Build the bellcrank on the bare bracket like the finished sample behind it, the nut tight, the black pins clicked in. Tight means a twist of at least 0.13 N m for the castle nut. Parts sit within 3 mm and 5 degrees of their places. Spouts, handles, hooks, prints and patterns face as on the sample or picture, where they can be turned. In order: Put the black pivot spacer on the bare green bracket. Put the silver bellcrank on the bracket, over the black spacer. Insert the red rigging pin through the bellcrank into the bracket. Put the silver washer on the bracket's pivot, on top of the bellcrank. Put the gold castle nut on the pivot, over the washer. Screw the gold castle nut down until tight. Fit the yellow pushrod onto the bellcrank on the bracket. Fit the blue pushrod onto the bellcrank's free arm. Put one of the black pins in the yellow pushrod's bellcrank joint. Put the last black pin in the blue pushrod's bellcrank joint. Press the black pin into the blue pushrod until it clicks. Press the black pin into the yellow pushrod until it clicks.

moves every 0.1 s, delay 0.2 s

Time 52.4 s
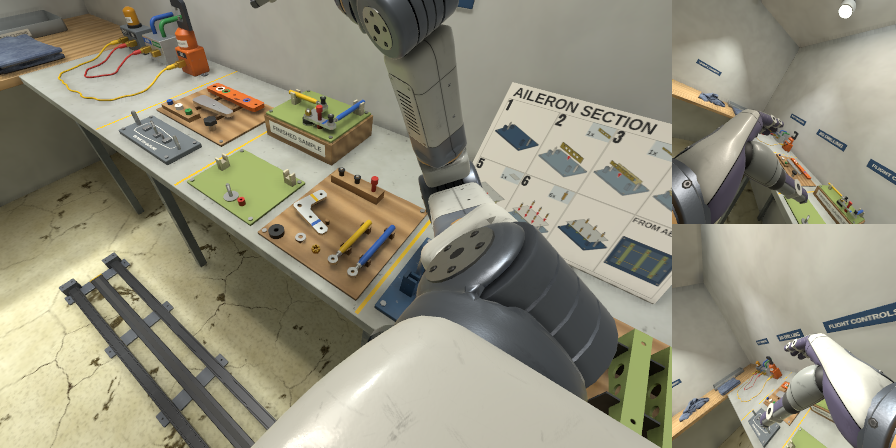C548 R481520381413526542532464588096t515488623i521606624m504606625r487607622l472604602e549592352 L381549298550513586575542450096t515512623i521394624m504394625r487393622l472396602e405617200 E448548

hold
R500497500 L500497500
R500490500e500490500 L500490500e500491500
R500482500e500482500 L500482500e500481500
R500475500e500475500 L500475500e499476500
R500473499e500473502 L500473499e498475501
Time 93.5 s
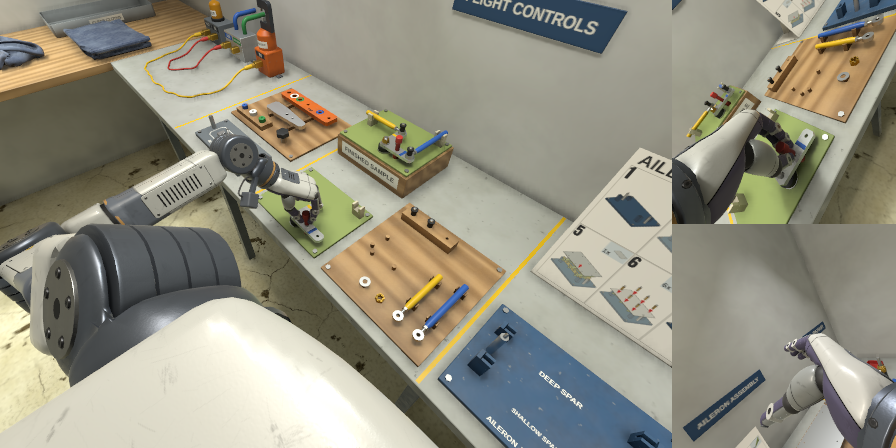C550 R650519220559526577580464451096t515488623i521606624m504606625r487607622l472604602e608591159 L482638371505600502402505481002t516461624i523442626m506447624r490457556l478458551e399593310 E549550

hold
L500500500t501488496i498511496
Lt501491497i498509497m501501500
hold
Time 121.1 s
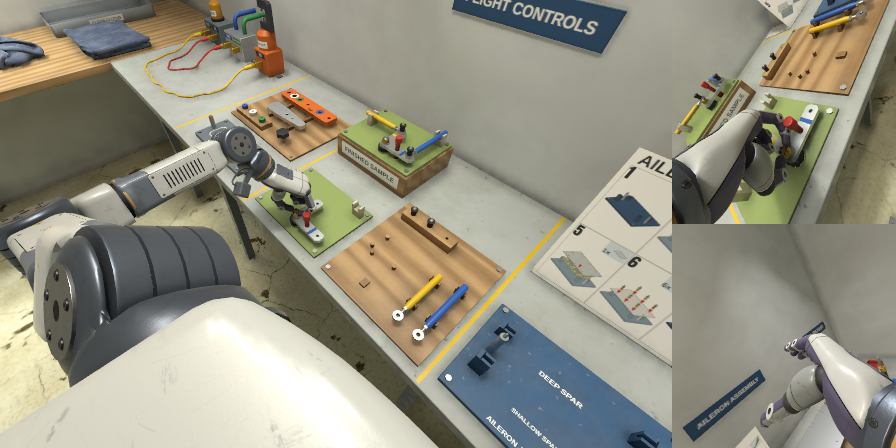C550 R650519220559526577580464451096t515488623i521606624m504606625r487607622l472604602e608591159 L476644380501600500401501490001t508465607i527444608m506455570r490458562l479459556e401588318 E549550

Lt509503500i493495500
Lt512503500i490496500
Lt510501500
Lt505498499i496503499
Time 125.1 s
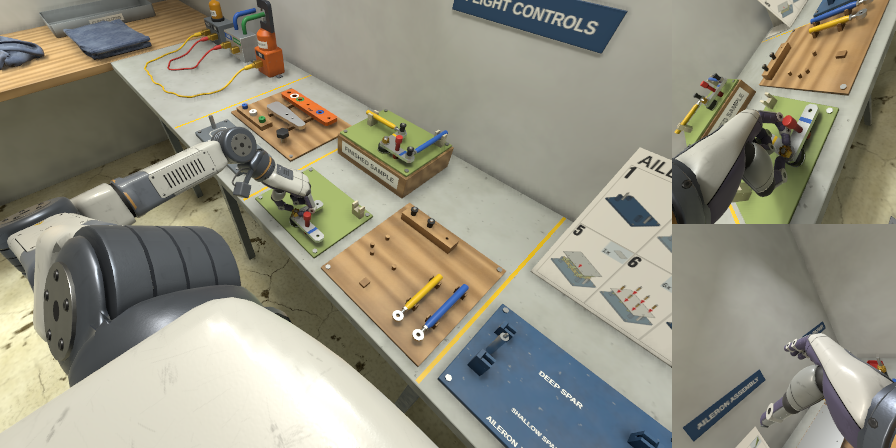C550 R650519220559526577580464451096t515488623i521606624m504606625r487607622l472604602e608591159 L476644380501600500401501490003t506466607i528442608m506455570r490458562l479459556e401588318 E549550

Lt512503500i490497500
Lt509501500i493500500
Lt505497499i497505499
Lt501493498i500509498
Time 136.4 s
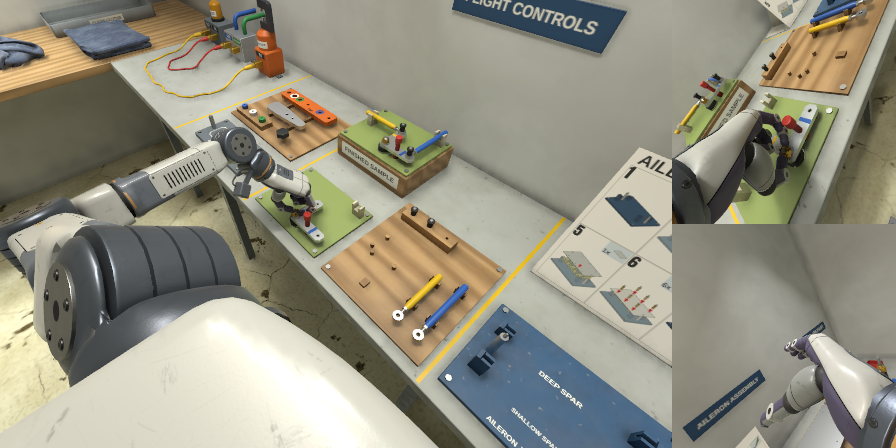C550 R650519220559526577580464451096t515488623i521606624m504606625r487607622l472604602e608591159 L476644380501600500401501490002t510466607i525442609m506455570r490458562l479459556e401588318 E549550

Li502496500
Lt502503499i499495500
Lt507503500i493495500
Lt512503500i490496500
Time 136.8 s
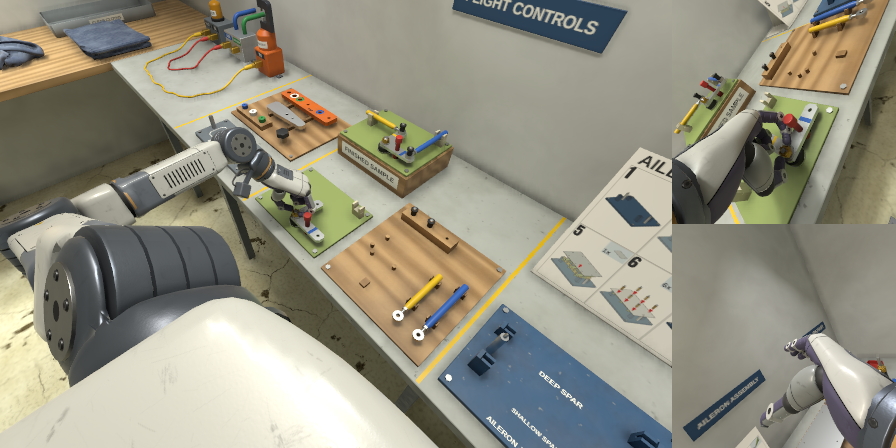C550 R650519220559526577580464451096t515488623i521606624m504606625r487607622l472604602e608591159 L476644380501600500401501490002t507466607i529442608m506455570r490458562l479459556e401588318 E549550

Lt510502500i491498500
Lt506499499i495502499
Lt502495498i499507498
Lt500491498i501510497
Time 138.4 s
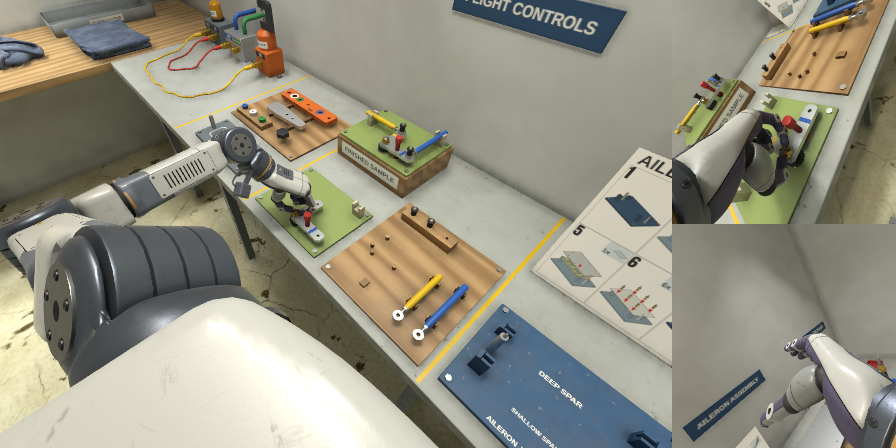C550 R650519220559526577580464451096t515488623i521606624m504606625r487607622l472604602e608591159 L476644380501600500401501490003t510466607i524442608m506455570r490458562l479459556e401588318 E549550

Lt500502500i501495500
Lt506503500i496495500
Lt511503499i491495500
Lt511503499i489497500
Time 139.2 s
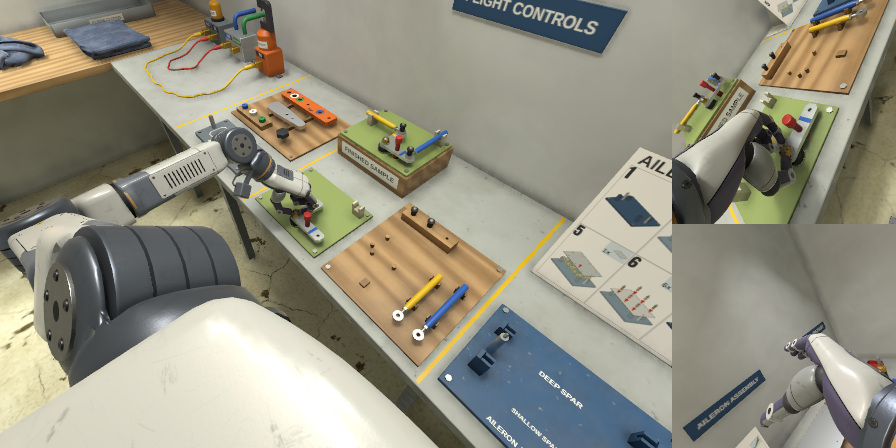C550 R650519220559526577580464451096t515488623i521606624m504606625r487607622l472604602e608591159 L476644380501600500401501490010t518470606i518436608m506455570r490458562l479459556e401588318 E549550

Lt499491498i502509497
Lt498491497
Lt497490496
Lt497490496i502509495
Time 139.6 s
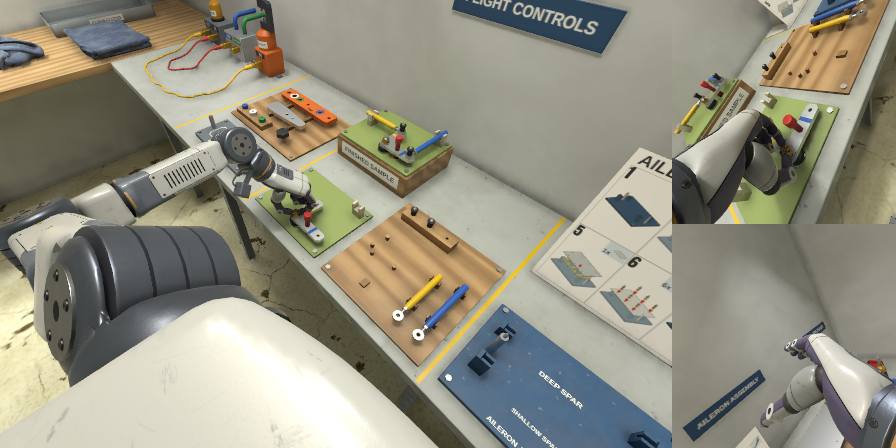C550 R650519220559526577580464451096t515488623i521606624m504606625r487607622l472604602e608591159 L476644380501600500401501490007t519469607i518440609m506455570r490458562l479459556e401588318 E549550

Lt497490496i503510495
Lt498489496
Lt499489496i502510496
hold
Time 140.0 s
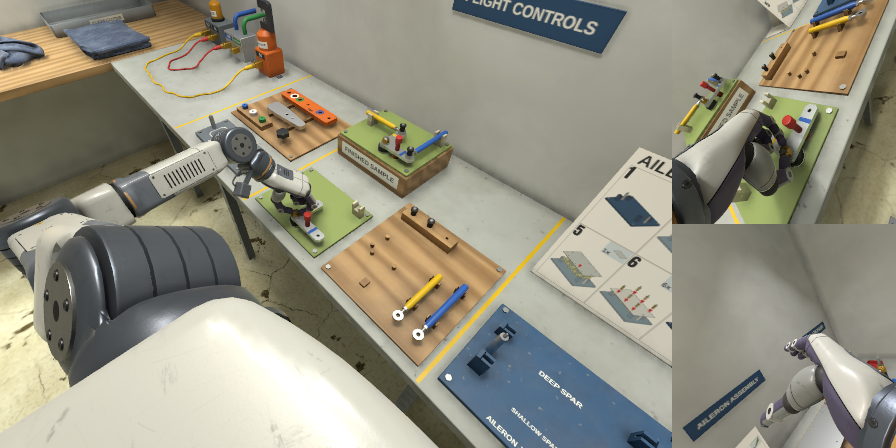C550 R650519220559526577580464451096t515488623i521606624m504606625r487607622l472604602e608591159 L476644380501600500401501490006t514468607i520440609m506455570r490458562l479459556e401588318 E549550

Lt501489496
Lt497500500i503500500
Lt496502500i504497500
Lt498503500
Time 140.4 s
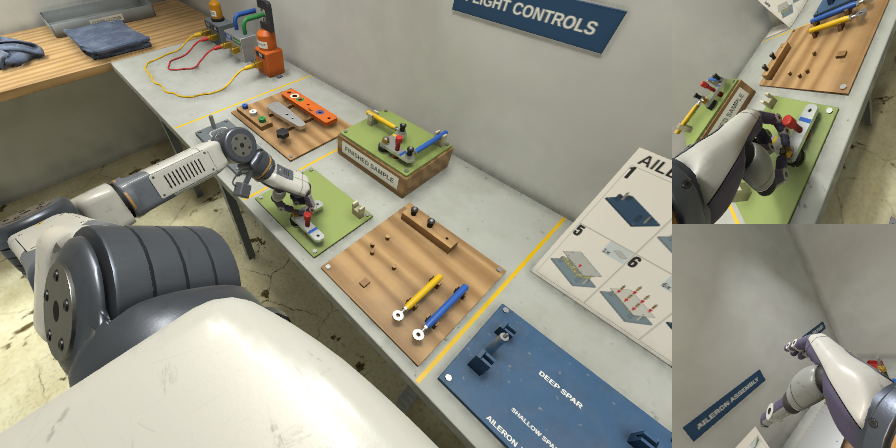C550 R650519220559526577580464451096t515488623i521606624m504606625r487607622l472604602e608591159 L476644380501600500401501490002t509466607i526443609m506455570r490458562l479459556e401588318 E549550

Lt502503500i498495500
Lt508503500i492495500
Lt512503500i489496500
Lt510501499
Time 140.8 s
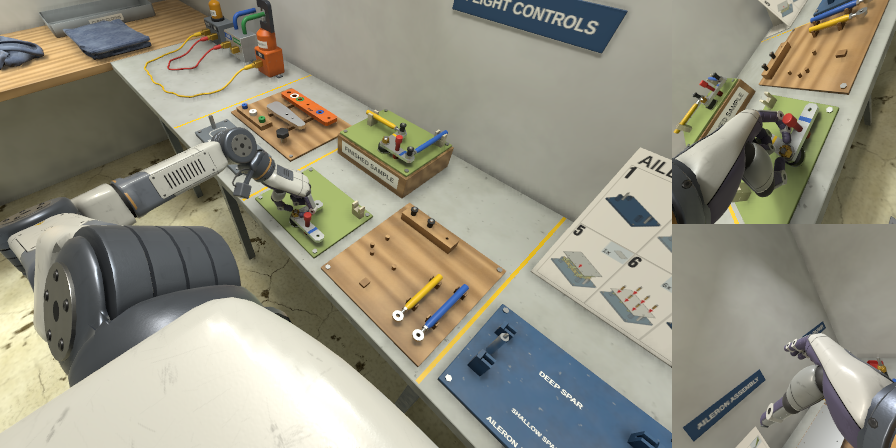C550 R650519220559526577580464451096t515488623i521606624m504606625r487607622l472604602e608591159 L476644380501600500401501490005t507468607i529440609m506455570r490458562l479459556e401588318 E549550

Lt505498499i496503499
Lt501493498i500508498
Lt500491498i501511497
Lt499491497i502509497
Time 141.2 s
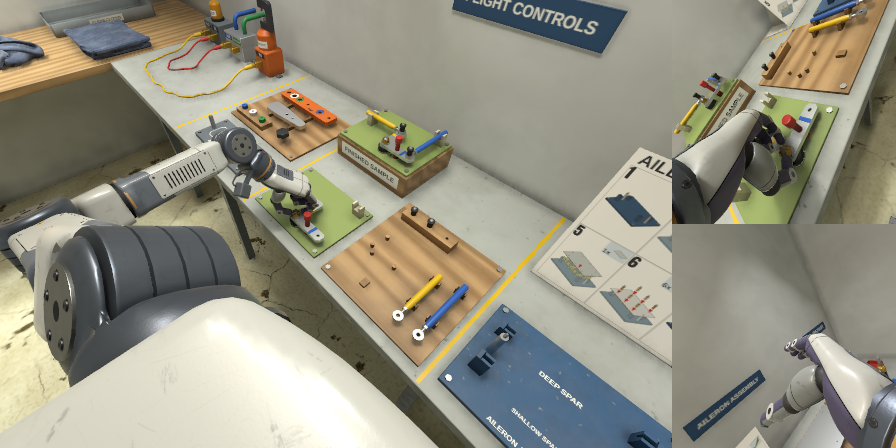C550 R650519220559526577580464451096t515488623i521606624m504606625r487607622l472604602e608591159 L476644380501600500401501490009t519470607i518436608m506455570r490458562l479459556e401588318 E549550

Lt498491497
Li502509496
Lt497491496i502509496
Lt498490496i503510496
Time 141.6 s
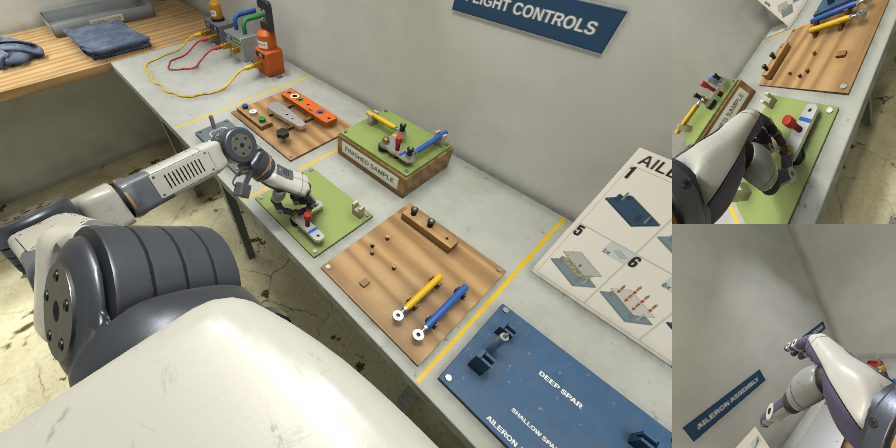C550 R650519220559526577580464451096t515488623i521606624m504606625r487607622l472604602e608591159 L476644380501600500401501490006t518469608i518439609m506455570r490458562l479459556e401588318 E549550

Lt497489496
Li502510495
Lt499489496
Li500509496
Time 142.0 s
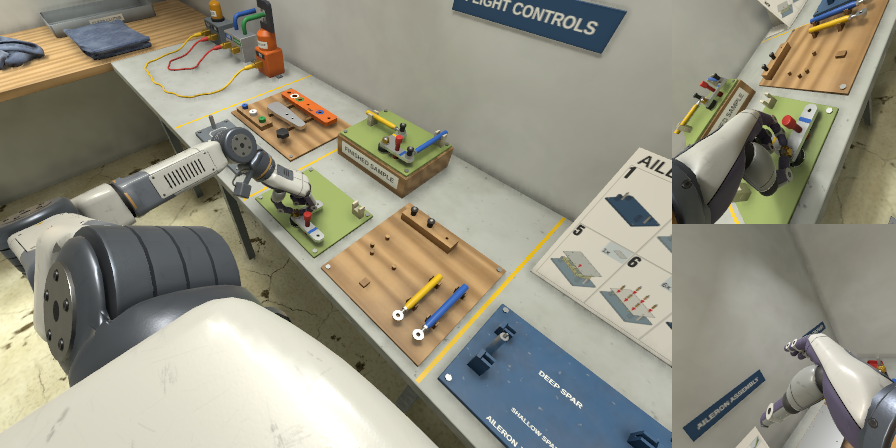C550 R650519220559526577580464451096t515488623i521606624m504606625r487607622l472604602e608591159 L476644380501600500401501490004t513468607i522441609m506455570r490458562l479459556e401588318 E549550

Lt497499500i503501500
Lt496501500i504498500
Lt497502500
Lt501503500i500495500
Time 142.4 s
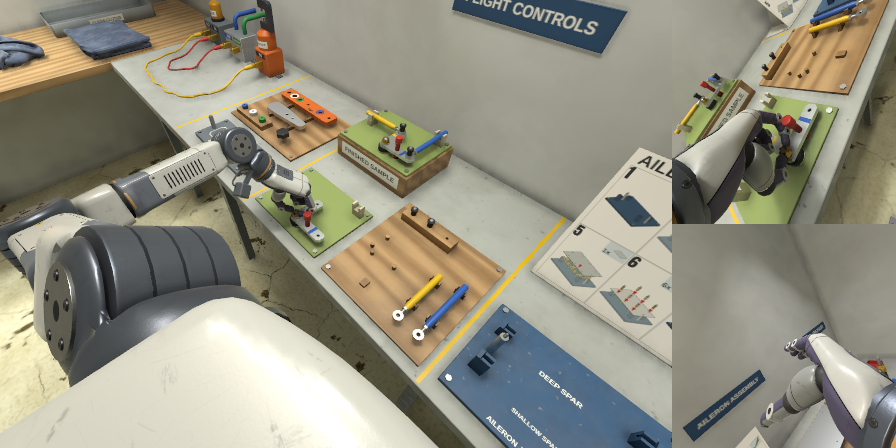C550 R650519220559526577580464451096t515488623i521606624m504606625r487607622l472604602e608591159 L476644380501600500401501490001t509465607i527443608m506455570r490458562l479459556e401588318 E549550

Lt506503500i494495500
Lt511504500i490495500
Lt511503500i491497500
Lt507500499i495502499
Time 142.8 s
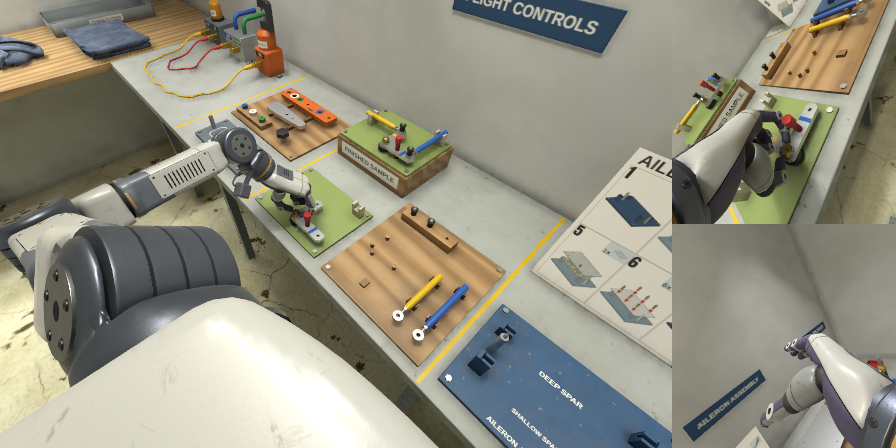C550 R650519220559526577580464451096t515488623i521606624m504606625r487607622l472604602e608591159 L476644380501600500401501490005t507468607i528439608m506455570r490458562l479459556e401588318 E549550

Lt503495498i499507498
Lt501491497i501511497
Lt498491497i501510497
hold
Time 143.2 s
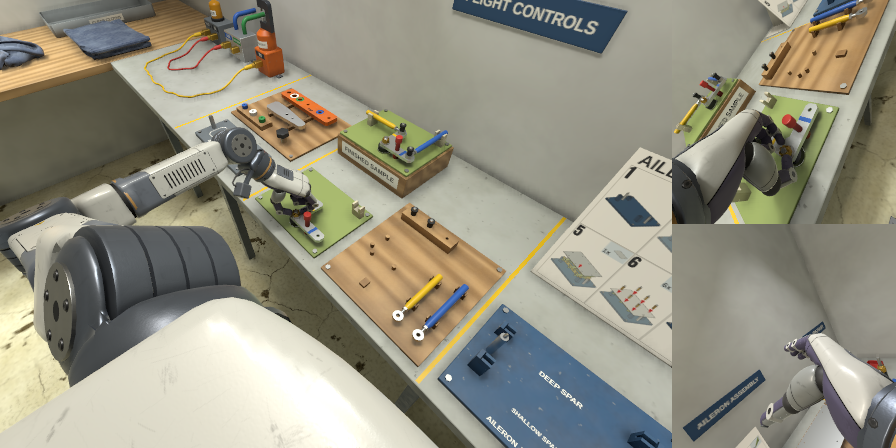C550 R650519220559526577580464451096t515488623i521606624m504606625r487607622l472604602e608591159 L476644380501600500401501490009t519470607i518437608m506455570r490458562l479459556e401588318 E549550

L500501500
Lt498490496i503509496
Lt497490496
Lt497489496i504510496
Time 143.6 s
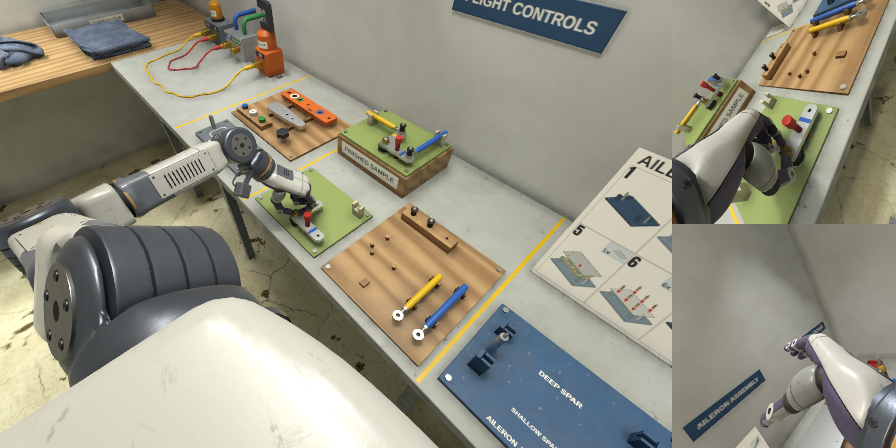C550 R650519220559526577580464451096t515488623i521606624m504606625r487607622l472604602e608591159 L476644380501600500401501490007t517469607i518440609m506455570r490458562l479459556e401588318 E549550

Lt497489496
Lt499489496i501510496
Lt500489496
Lt498498500i502501500
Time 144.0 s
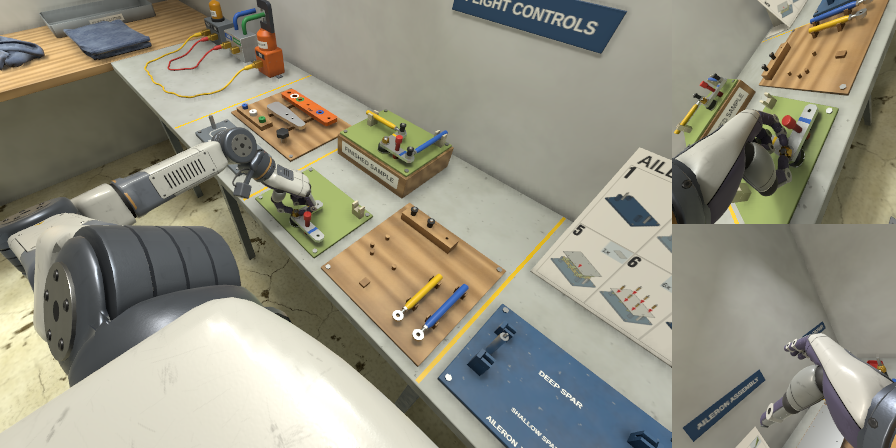C550 R650519220559526577580464451096t515488623i521606624m504606625r487607622l472604602e608591159 L476644380501600500401501490004t512467607i524442609m506455570r490458562l479459556e401588318 E549550

Lt497500500i503499500
Lt496502500i504497500
Lt499502499i502496500
Lt504503499i497495499
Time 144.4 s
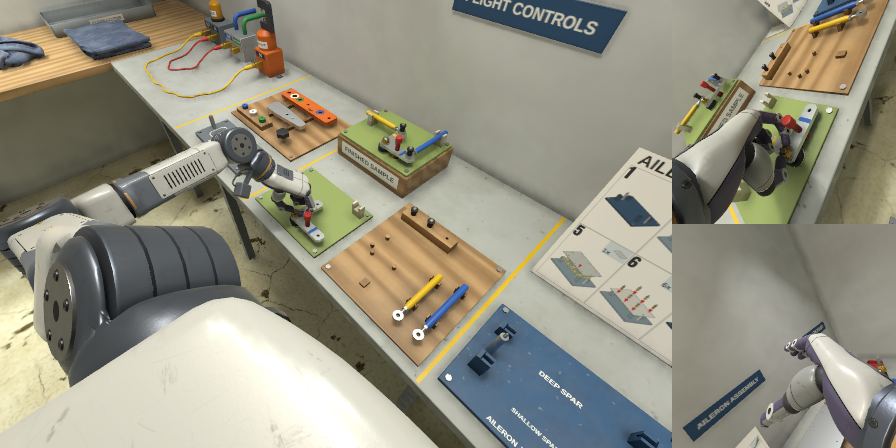C550 R650519220559526577580464451096t515488623i521606624m504606625r487607622l472604602e608591159 L476644380501600500401501490001t509466607i526443608m506455570r490458562l479459556e401588318 E549550

Lt509503500i491495500
Lt511503500i489496500
Lt509501500i493499500
Lt505497499i497505499
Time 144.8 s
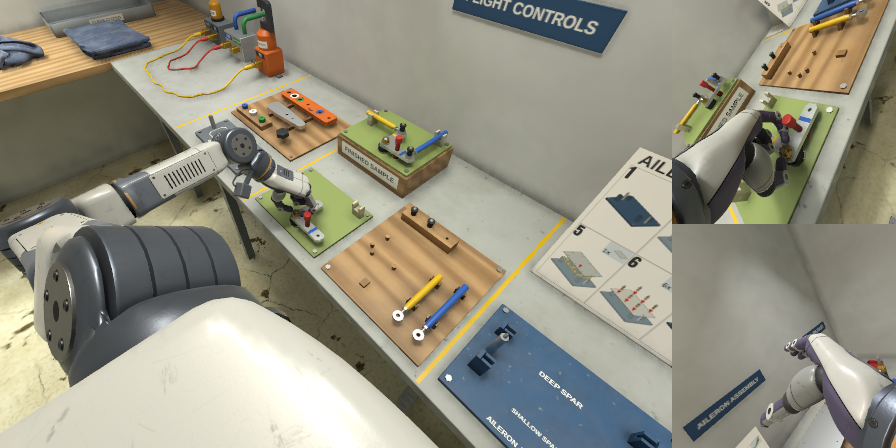C550 R650519220559526577580464451096t515488623i521606624m504606625r487607622l472604602e608591159 L476644380501600500401501490008t511469607i525438608m506455570r490458562l479459556e401588318 E549550

Lt502492498i501509498
Lt500490497i501511497
Lt498491497
hold
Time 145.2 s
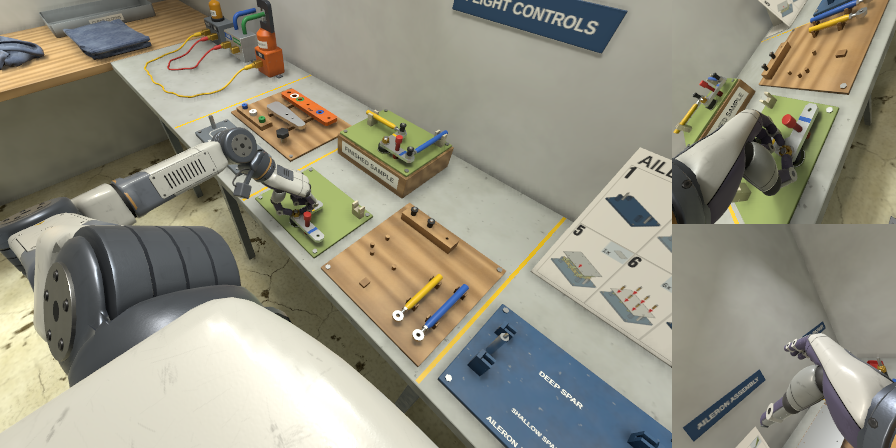C550 R650519220559526577580464451096t515488623i521606624m504606625r487607622l472604602e608591159 L476644380501600500401501490007t519469607i518439608m506455570r490458562l479459556e401588318 E549550

Lt497491496i502509496
Lt497490496i503509496
Lt497490496i504510496
Lt497489496
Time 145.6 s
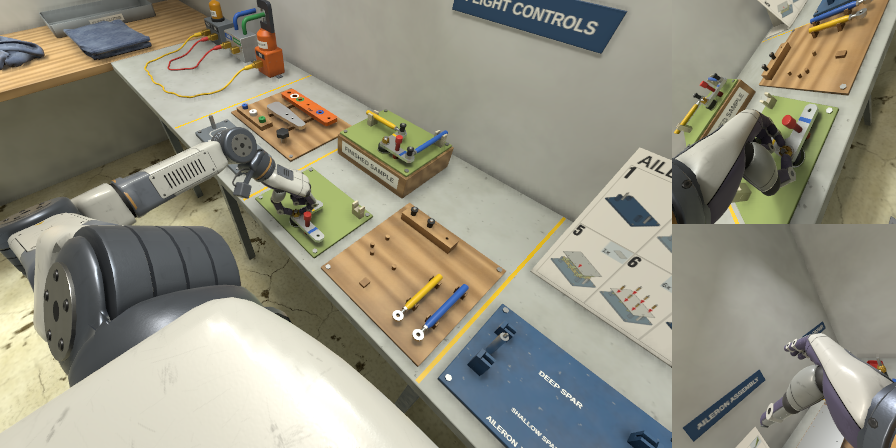C550 R650519220559526577580464451096t515488623i521606624m504606625r487607622l472604602e608591159 L476644380501600500401501490006t517469608i518440609m506455570r490458562l479459556e401588318 E549550

Lt498489496i502510496
Lt499488497
Li499509496
Lt498499500i503500500
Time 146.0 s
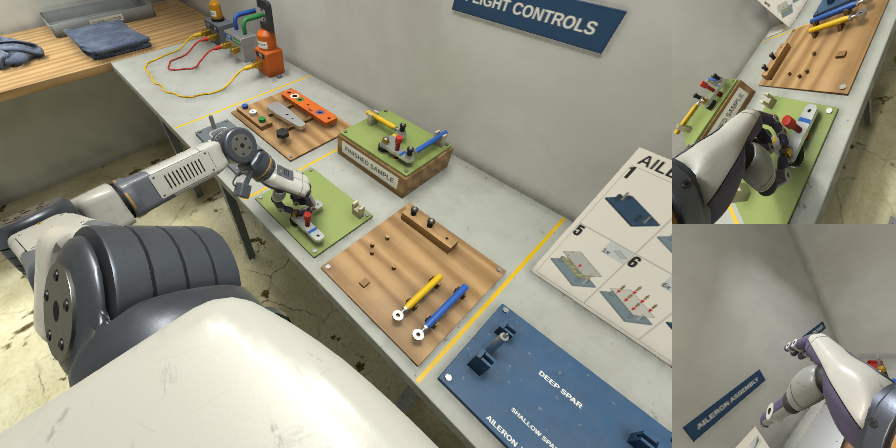C550 R650519220559526577580464451096t515488623i521606624m504606625r487607622l472604602e608591159 L476644380501600500401501490003t511467607i524442609m506455570r490458562l479459556e401588318 E549550

Lt497502499i504497499
hold
Lt502503499i499495500
Lt507503500i493495501
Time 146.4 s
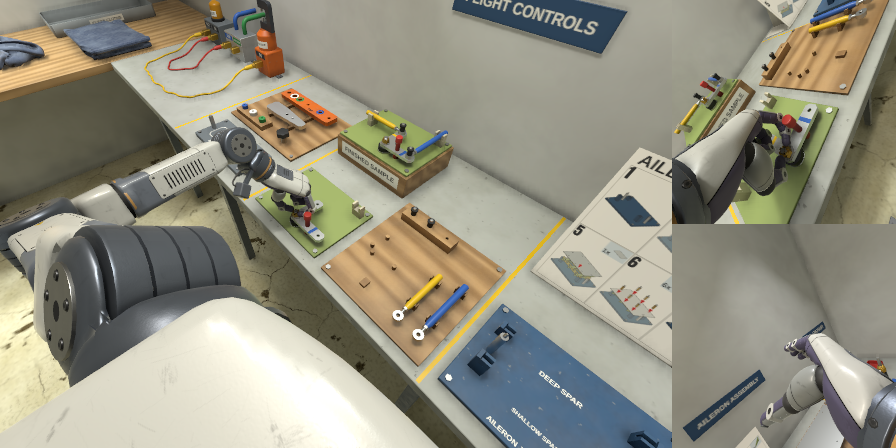C550 R650519220559526577580464451096t515488623i521606624m504606625r487607622l472604602e608591159 L476644380501600500401501490001t508465608i527444609m506455570r490458562l479459556e401588318 E549550

Lt511503500i489496500
Lt510502500
Lt506499499i495502499
Lt503495498i500507498
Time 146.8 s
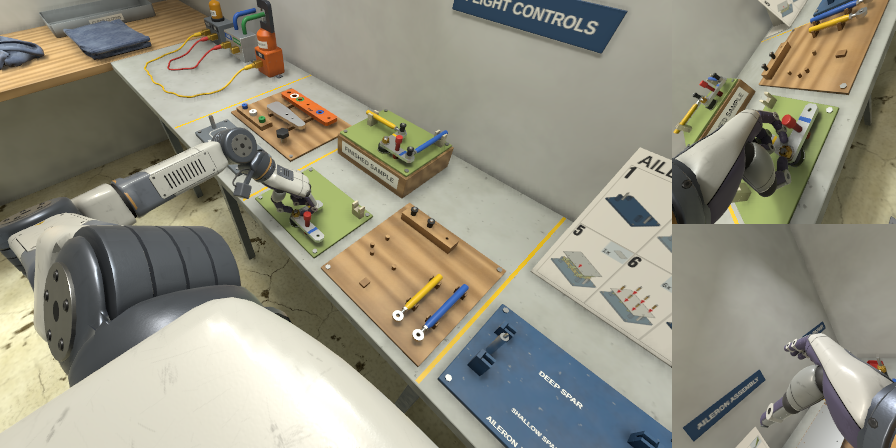C550 R650519220559526577580464451096t515488623i521606624m504606625r487607622l472604602e608591159 L476644380501600500401501490008t513469607i523437609m506455570r490458562l479459556e401588318 E549550

Lt501491497i501511497
Lt499491498
Lt498491497i501509497
L500501500i502509497
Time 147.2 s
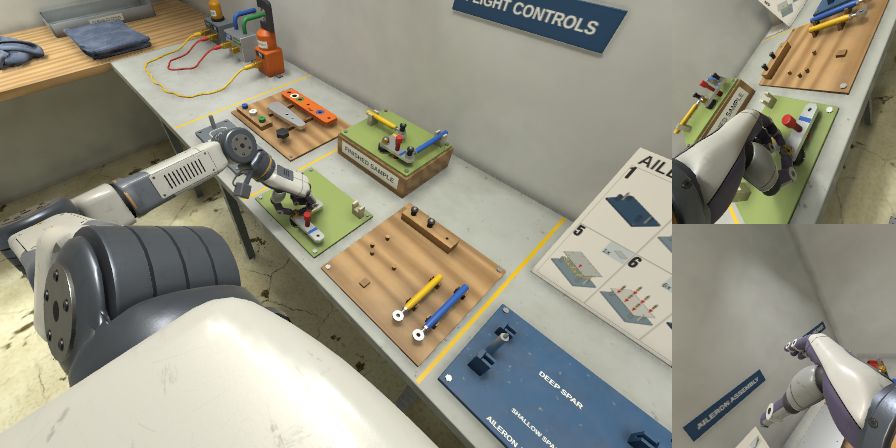C550 R650519220559526577580464451096t515488623i521606624m504606625r487607622l472604602e608591159 L476644380501600500401501490007t519469606i518439608m506455570r490458562l479459556e401588318 E549550

Lt498490496i503509496
Lt497490496
Lt497489496i503510496
Lt498489496i502510496
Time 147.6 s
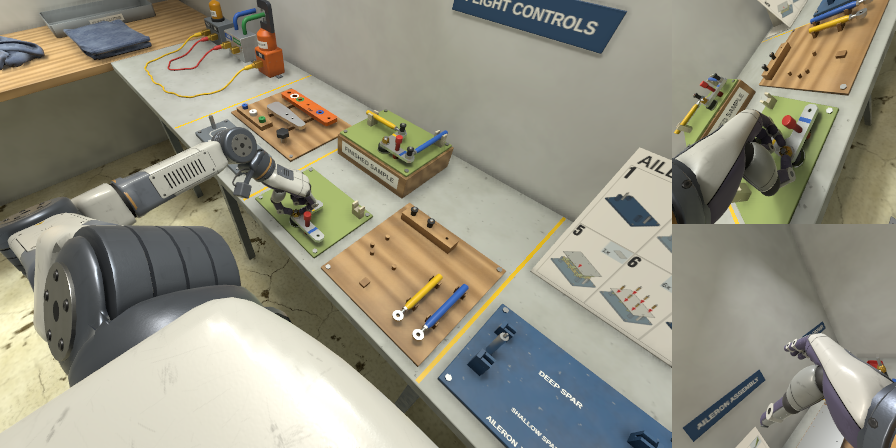C550 R650519220559526577580464451096t515488623i521606624m504606625r487607622l472604602e608591159 L476644380501600500401501490006t516469608i519440609m506455570r490458562l479459556e401588318 E549550

Lt499488496
Li500509496
Lt498498500i503501500
Lt497501499i504498499
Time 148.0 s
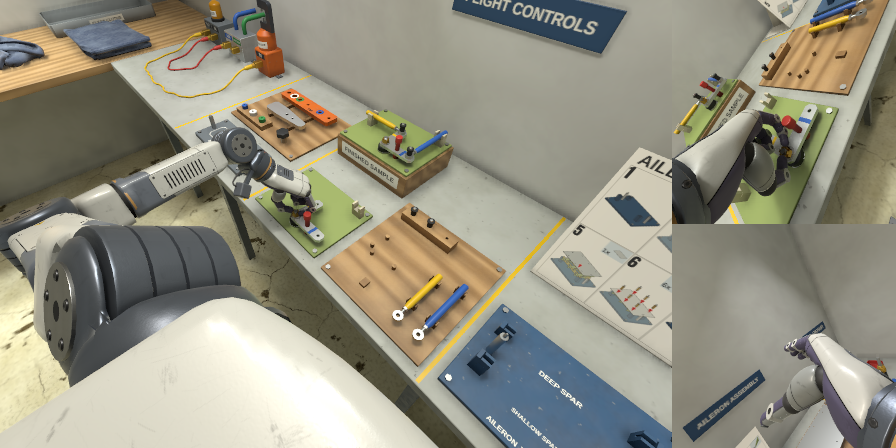C550 R650519220559526577580464451096t515488623i521606624m504606625r487607622l472604602e608591159 L476644380501600500401501490003t511467607i524442609m506455570r490458562l479459556e401588318 E549550

Lt496502500i503496500
Lt499502500i500495500
Lt505503500i495495500
Lt511503500i491496500
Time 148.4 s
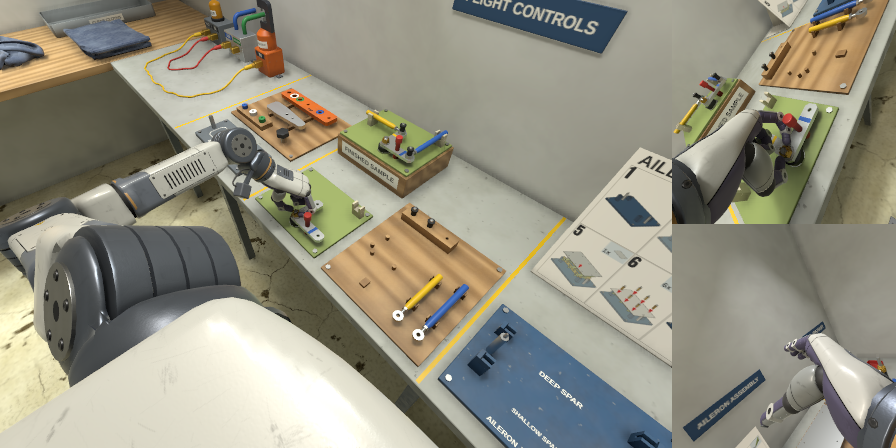C550 R650519220559526577580464451096t515488623i521606624m504606625r487607622l472604602e608591159 L476644380501600500401501490003t507467607i529442608m506455570r490458562l479459556e401588318 E549550

Lt511503500i490497500
Lt508500500i494500500
Lt504496499i498505499
Lt501492497i501510497
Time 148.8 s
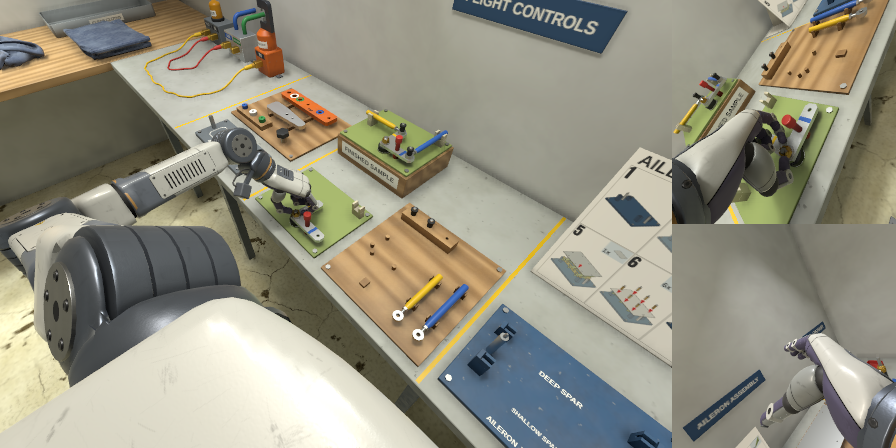C550 R650519220559526577580464451096t515488623i521606624m504606625r487607622l472604602e608591159 L476644380501600500401501490009t516470607i521436608m506455570r490458562l479459556e401588318 E549550

Lt500490497i501511497
Lt498491497
hold
Lt497490496i502509496
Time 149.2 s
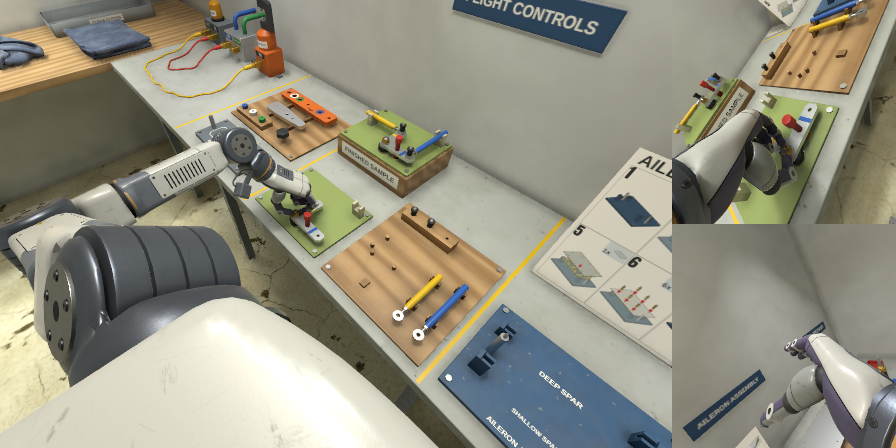C550 R650519220559526577580464451096t515488623i521606624m504606625r487607622l472604602e608591159 L476644380501600500401501490007t519469607i518439608m506455570r490458562l479459556e401588318 E549550

Li503509496
Lt497489496i504510496
Lt497489496
Lt498488496i502510496
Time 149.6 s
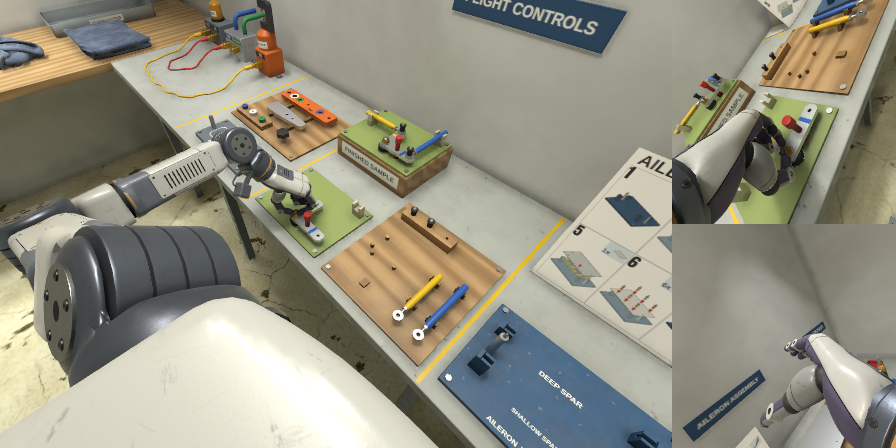C550 R650519220559526577580464451096t515488623i521606624m504606625r487607622l472604602e608591159 L476644380501600500401501490006t517469608i518440609m506455570r490458562l479459556e401588318 E549550

hold
Lt501489496i499509496
Lt497500499i503499499
Lt496502499i504497499
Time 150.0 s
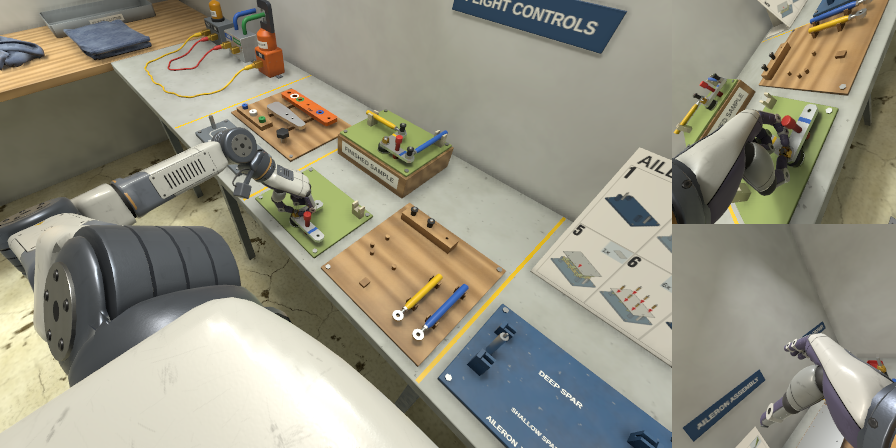C550 R650519220559526577580464451096t515488623i521606624m504606625r487607622l472604602e608591159 L476644380501600500401501490002t510466608i525443609m506455570r490458562l479459556e401588318 E549550

Lt498503499i503496499
Lt503503499i498495500
Lt508503500i492495501
Lt511503500i489496500
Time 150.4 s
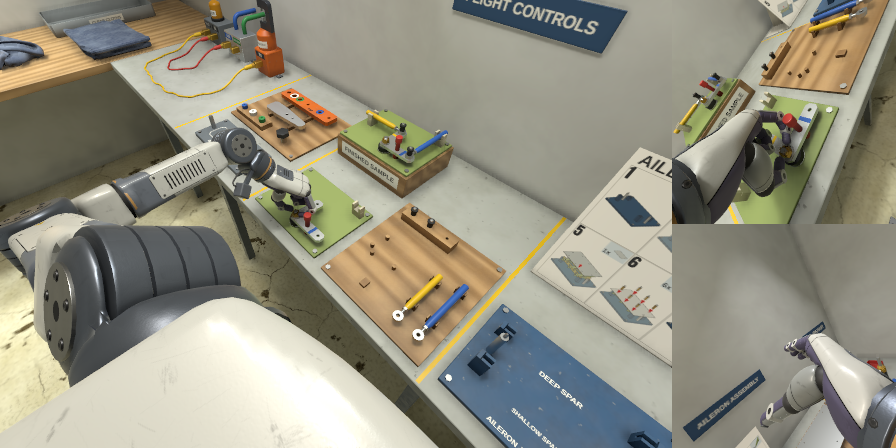C550 R650519220559526577580464451096t515488623i521606624m504606625r487607622l472604602e608591159 L476644380501600500401501490004t506467607i529441608m506455570r490458562l479459556e401588318 E549550

Lt510501500i492499500
Lt505498499i496503499
Lt502493498i500508498
Lt500491497i501511497
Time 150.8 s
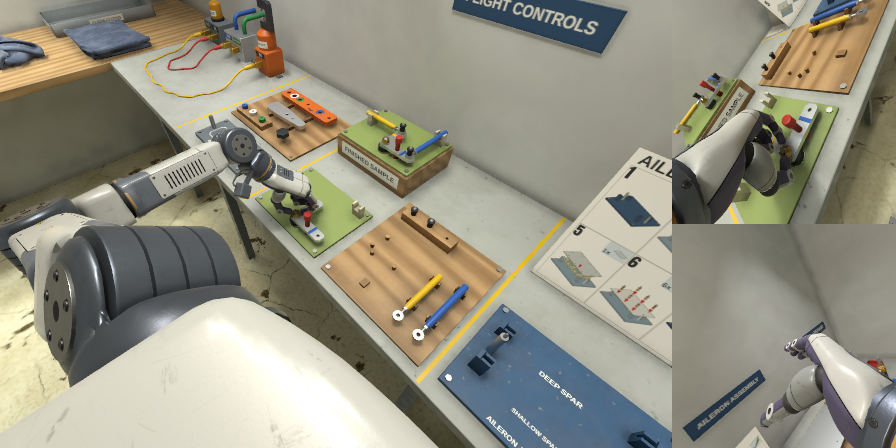C550 R650519220559526577580464451096t515488623i521606624m504606625r487607622l472604602e608591159 L476644380501600500401501490010t517470607i519436608m506455570r490458562l479459556e401588318 E549550

Lt499491498
L500501500t498491497
Li502509496
Lt497490496i503509496
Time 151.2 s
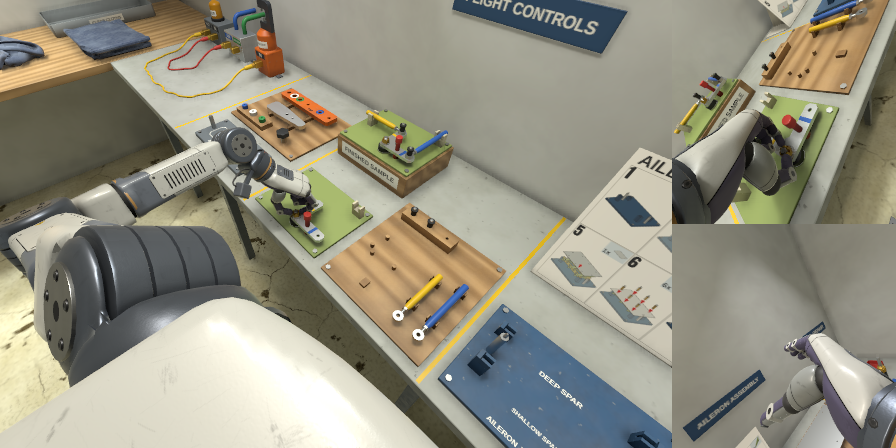C550 R650519220559526577580464451096t515488623i521606624m504606625r487607622l472604602e608591159 L476644380501600500401501490007t518469607i518440609m506455570r490458562l479459556e401588318 E549550

Lt497490496
Lt497489496i503510496
Lt498489496i502510496
Lt499488496i502510496
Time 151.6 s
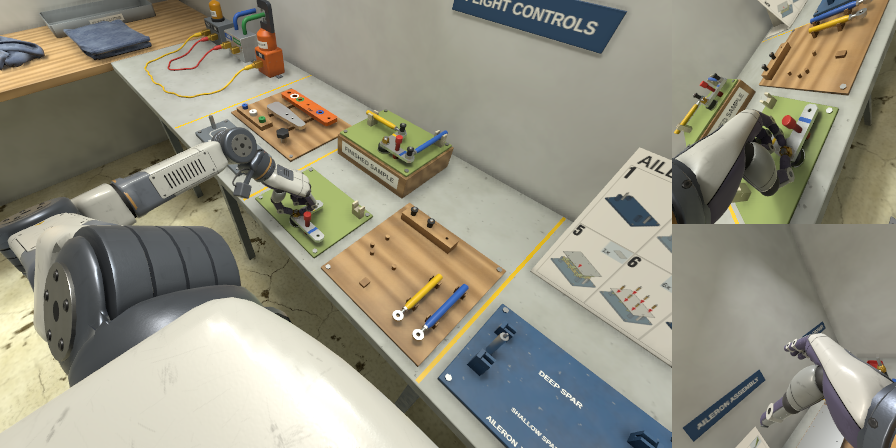C550 R650519220559526577580464451096t515488623i521606624m504606625r487607622l472604602e608591159 L476644380501600500401501490006t516469608i520440609m506455570r490458562l479459556e401588318 E549550

hold
Lt498498500i503501500
Lt497501500i503497500
Lt497502500i503496500
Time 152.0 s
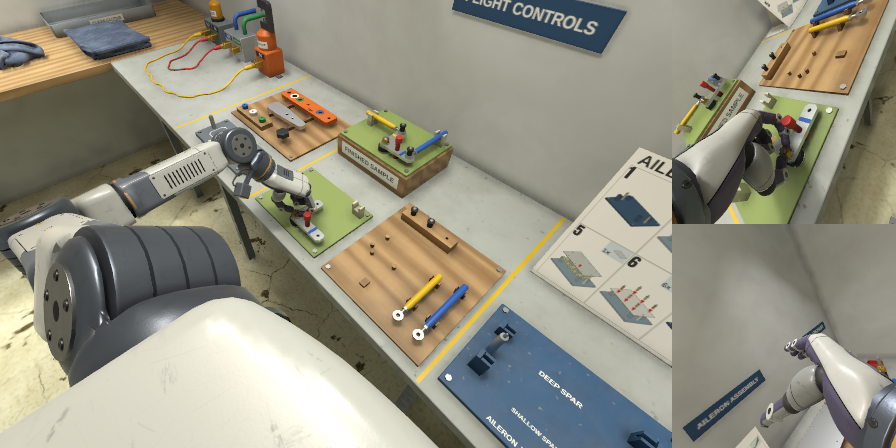C550 R650519220559526577580464451096t515488623i521606624m504606625r487607622l472604602e608591159 L476644380501600500401501490001t509466607i526444609m506455570r490458562l479459556e401588318 E549550

Lt500503500i499495500
Lt506503500i494495500
Lt511504500i490496500
Lt511503500i491497500
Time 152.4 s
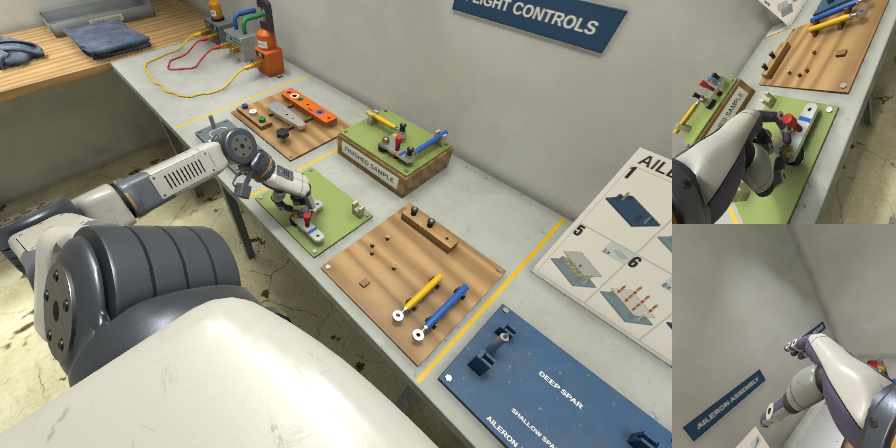C550 R650519220559526577580464451096t515488623i521606624m504606625r487607622l472604602e608591159 L476645380501600500401501490004t506467607i529441609m506455570r490458562l479459556e401588318 E549550

Lt507500499i495501499
Lt503495498i499506498
Lt501491497i501510497
Lt498491497i501510497
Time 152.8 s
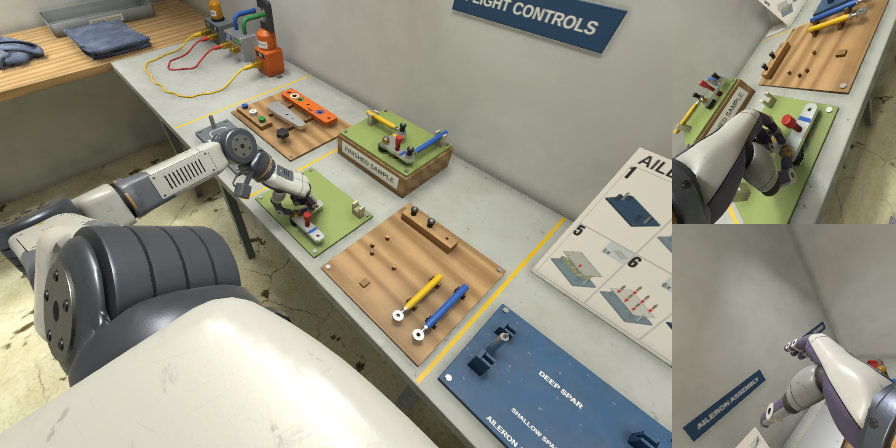C550 R650519220559526577580464451096t515488623i521606624m504606625r487607622l472604602e608591159 L476645380501600500401501490010t518470607i518436608m506455570r490458562l479459556e401588318 E549550

hold
hold
Lt498490496i503509496
Lt497490496
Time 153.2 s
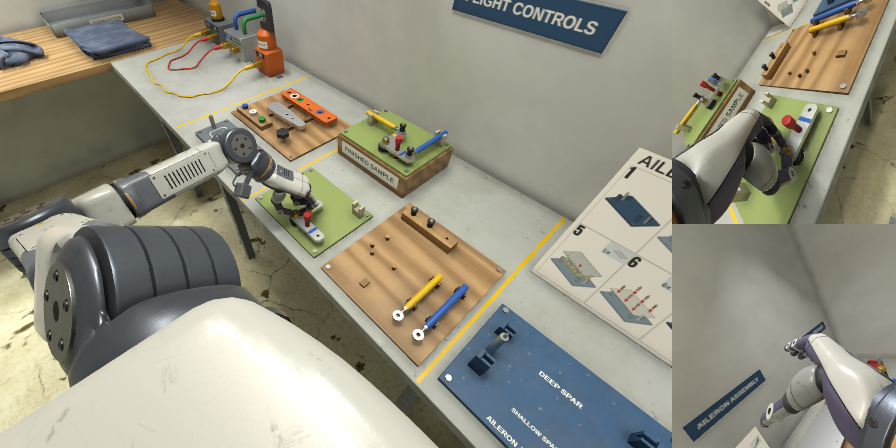C550 R650519220559526577580464451096t515488623i521606624m504606625r487607622l472604602e608591159 L476644380501600500401501490007t518469607i518440609m506455570r490458562l479459556e401588318 E549550

Lt497489496i504510496
Lt498489496
Lt499489496i501510496
Lt500489496
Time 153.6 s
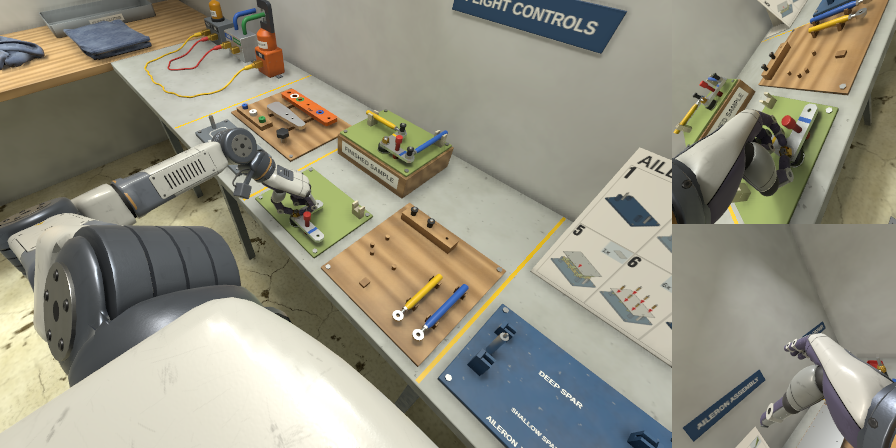C550 R650519220559526577580464451096t515488623i521606624m504606625r487607622l472604602e608591159 L476644380501600500401501490006t514468608i521440609m506455570r490458562l479459556e401588318 E549550

Lt498498500i502502500
Lt497500500i503499500
Lt496502500i503497500
Lt498502499i501496500
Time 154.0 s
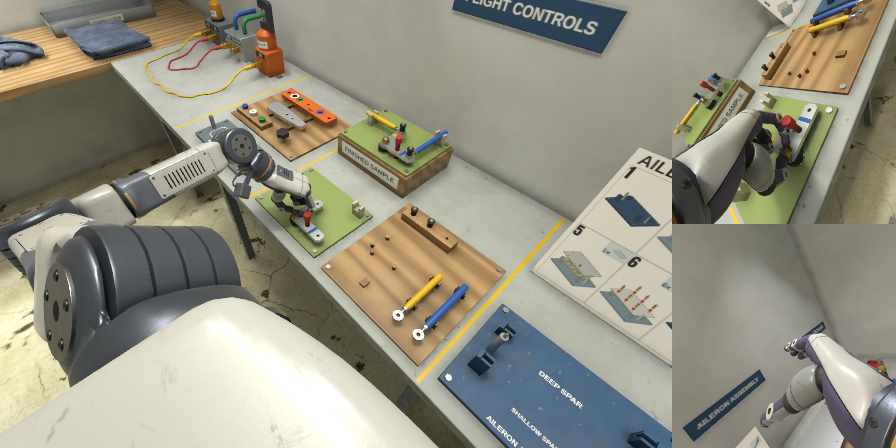C550 R650519220559526577580464451096t515488623i521606624m504606625r487607622l472604602e608591159 L476644380501600500401501490002t509466607i526443609m506455570r490458562l479459556e401588318 E549550

Lt504503499i497495500
Lt510503500i492495500
Lt512503500i490496500
Lt508501500i492499500
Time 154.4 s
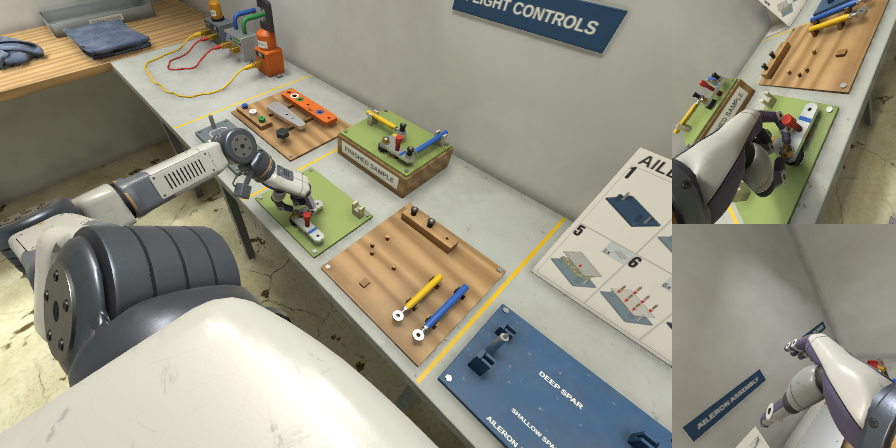C550 R650519220559526577580464451096t515488623i521606624m504606625r487607622l472604602e608591159 L476645380501600500401501490005t507468607i528440608m506455570r490458562l479459556e401588318 E549550

Lt504497499i497504499
Lt501493498i500509498
Lt501490497i502511497
Lt498491497
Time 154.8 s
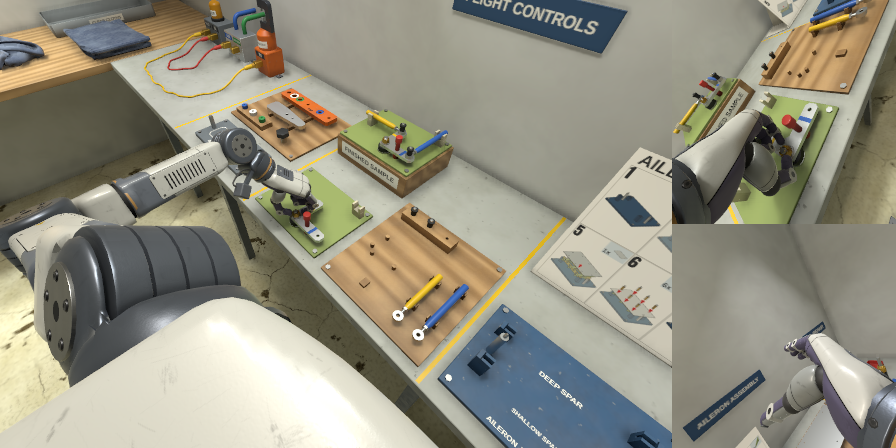C550 R650519220559526577580464451096t515488623i521606624m504606625r487607622l472604602e608591159 L476645380501600500401501490009t518470607i518436609m506455570r490458562l479459556e401588318 E549550

hold
Li502509495
Lt498490496
Lt497490496i502510495
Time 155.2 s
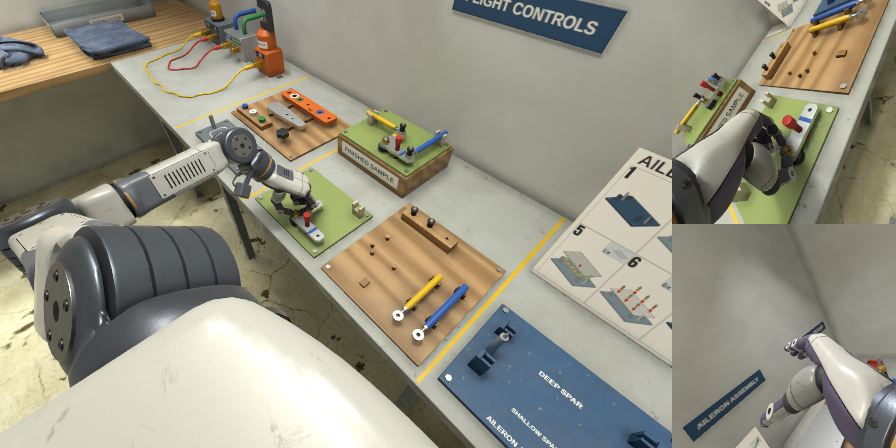C550 R650519220559526577580464451096t515488623i521606624m504606625r487607622l472604602e608591159 L476644380501600500401501490006t517469608i519440609m506455570r490458562l479459556e401588318 E549550

Lt497489496i502510495
Lt498489496i502510496
Lt499489496i501510496
Lt501489496
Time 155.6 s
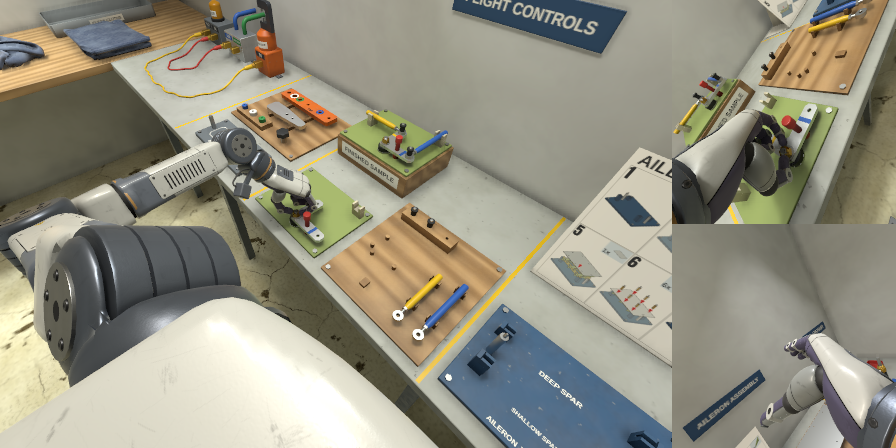C550 R650519220559526577580464451096t515488623i521606624m504606625r487607622l472604602e608591159 L476644380501600500401501490005t512468607i522441609m506455570r490458562l479459556e401588318 E549550

Lt497499500i503500500
Lt496502500i504497500
hold
Lt502503500i499495500
